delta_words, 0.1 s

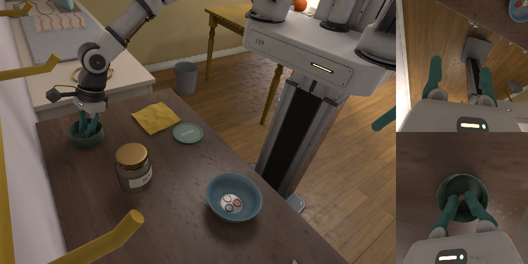R -269 447 499, -20 94 -27, -80 0 59, 11. L 356 233 283, 0 100 0, -66 0 75, 72. Camera 479, 5 66 75, 100 -8 0

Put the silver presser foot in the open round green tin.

R down 4 open 10 L right 0
